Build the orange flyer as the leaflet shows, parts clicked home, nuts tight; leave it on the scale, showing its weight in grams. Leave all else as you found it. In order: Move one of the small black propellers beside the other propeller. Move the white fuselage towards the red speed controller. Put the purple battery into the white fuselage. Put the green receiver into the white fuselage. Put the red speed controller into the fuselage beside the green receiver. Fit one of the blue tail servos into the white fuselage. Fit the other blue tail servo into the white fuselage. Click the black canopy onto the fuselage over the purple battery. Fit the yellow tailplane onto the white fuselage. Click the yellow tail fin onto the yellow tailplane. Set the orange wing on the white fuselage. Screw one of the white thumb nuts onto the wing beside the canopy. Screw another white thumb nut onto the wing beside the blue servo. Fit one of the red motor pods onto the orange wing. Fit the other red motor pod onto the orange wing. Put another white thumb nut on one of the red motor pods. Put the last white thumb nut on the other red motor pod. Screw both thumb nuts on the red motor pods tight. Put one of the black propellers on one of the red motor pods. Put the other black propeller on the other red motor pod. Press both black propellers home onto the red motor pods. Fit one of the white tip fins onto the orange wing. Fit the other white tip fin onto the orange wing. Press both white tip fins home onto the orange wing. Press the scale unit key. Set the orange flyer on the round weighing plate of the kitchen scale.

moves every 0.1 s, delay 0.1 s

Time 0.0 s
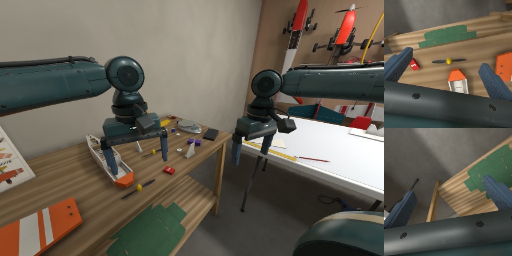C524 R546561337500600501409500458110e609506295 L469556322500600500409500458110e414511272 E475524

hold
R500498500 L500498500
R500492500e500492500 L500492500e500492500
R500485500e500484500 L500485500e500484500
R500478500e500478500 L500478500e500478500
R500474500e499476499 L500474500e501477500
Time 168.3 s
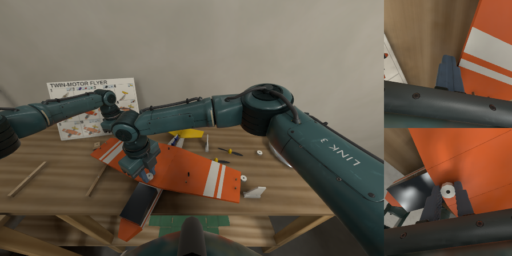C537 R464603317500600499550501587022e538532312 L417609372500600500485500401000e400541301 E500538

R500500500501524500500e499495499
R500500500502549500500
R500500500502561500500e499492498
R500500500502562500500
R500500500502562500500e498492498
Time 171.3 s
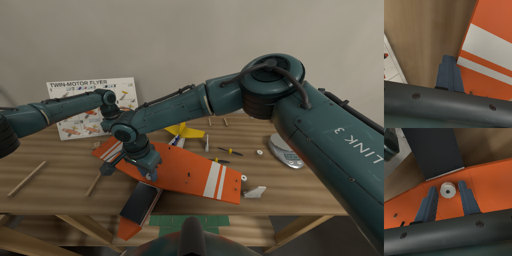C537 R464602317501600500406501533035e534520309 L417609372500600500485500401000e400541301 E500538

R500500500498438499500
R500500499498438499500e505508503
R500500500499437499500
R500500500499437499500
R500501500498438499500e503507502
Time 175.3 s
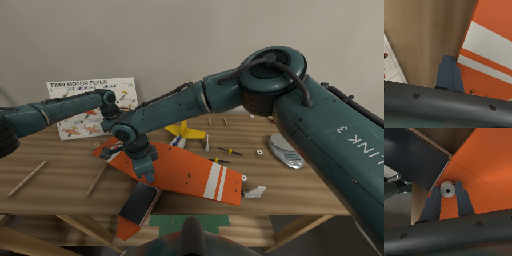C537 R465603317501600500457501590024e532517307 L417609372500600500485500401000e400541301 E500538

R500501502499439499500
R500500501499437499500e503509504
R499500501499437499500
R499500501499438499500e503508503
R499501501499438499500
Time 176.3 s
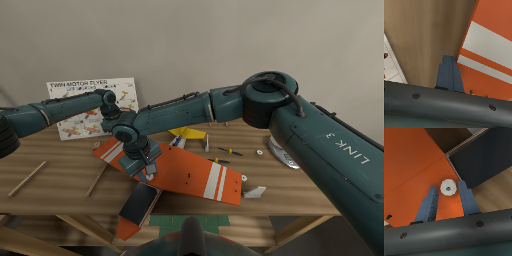C537 R464603318499600502447501415034e537527311 L417609372500600500485500401000e400541301 E500538

R499500499499437499500
R499500498499437499500e502507502
R500500499499438499500
R500501499499438499500e501505501
R500500499499437499500
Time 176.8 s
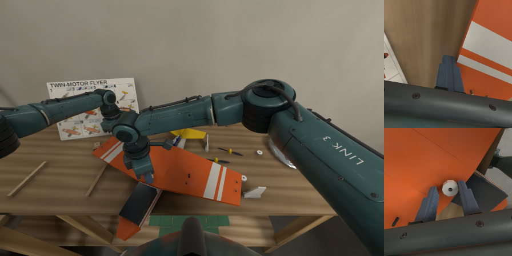C537 R464603318498600501553502415034e538531312 L417609372500600500485500401000e400541301 E500538

R500500499499437499500e501503500
R501500499499437499500
R501500499499446499485
R500500499500487500500
R500500500501533501500e500495500
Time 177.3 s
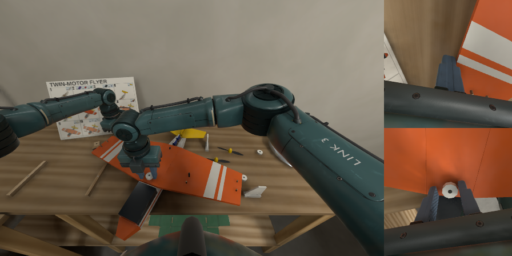C537 R464602317499600499600501507031e538533312 L417608372500600500485500401000e400541301 E500538

R500500500501557501500
R500500501501562501500
R500500501501563501495e498494499
R500500501502563501500
R500500501502563501500e497491498
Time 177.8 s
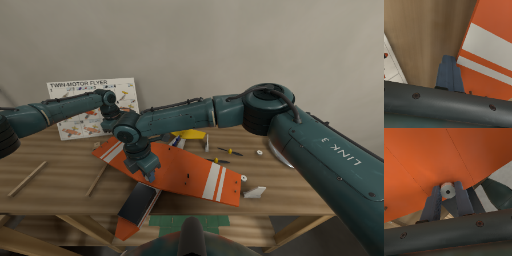C537 R464603317498600500570501429023e538531312 L417609372500600500485500401000e400541301 E500538

R500500501501563501500
R500500501502563501500e497493498
R500500501502562501500
R500500501502562501500e496490497
R500500501502563501500
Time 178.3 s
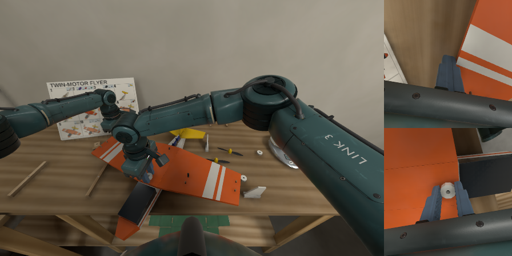C537 R464603317499600501467501406023e537528311 L417609372500600500485500401000e400541301 E500538

R500500501502563500500
R501500500501563500500e495490496
R501500500501563501500
R501500500502563501500
R500500500501562500500e494492496
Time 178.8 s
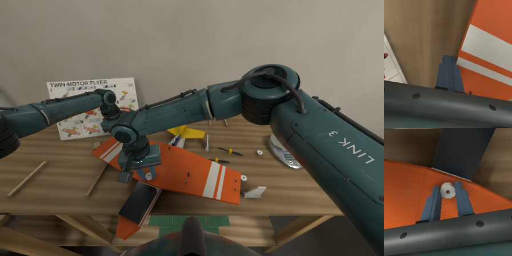C537 R464603317500600501401500489023e535523310 L417609372500600500485500401000e400541301 E500538

R500500500501562500500
R500500500502563501500e495489495
R501500500502555501511
R500500500501513500500
R500500500500467499500e502504502
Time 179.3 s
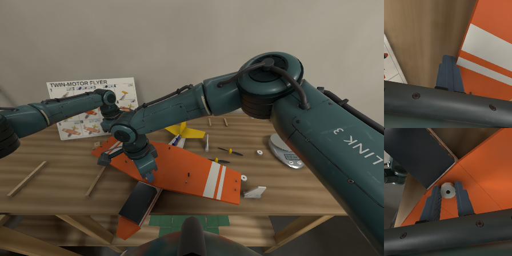C537 R464603317501600500444500583028e533519308 L417609372500600500485500401000e400541301 E500538

R500500500499442499500
R500500500499438499500e504508504
R500501500499438499500
R500500500499437499500e504507503
R499500500498437499500
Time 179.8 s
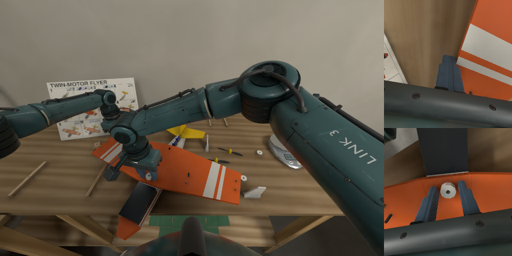C537 R464603317501600502401501512034e534523309 L417609372500600500485500401000e400541301 E500538

R500500500499437499500
R500500500499438499500e504508503
R500500500499438499500
R499500500499438499500e503506502
R499501500499437499500
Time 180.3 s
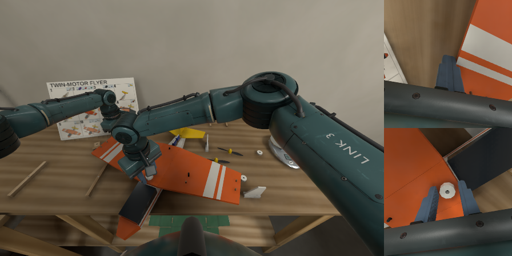C537 R464603317499600502446501416034e537527311 L417609372500600500485500401000e400541301 E500538

R500500500499437499500e502504501
R500500500499437499500
R500500499499438499500
R500500499499438499500e500505501
R500500500499437499500
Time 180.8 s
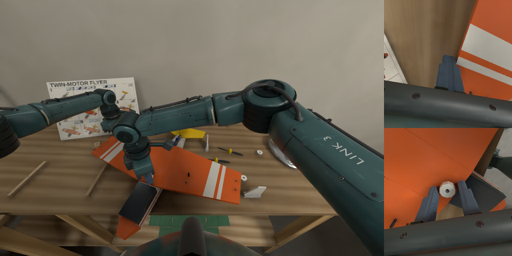C537 R464603317498600501553501415034e538531312 L417609372500600500485500401000e400541301 E500538

R500500500499437499500
R500500500499438499500e501506501
R500500500499446499485
R500500500500487500500
R499501500501532501500e499495499
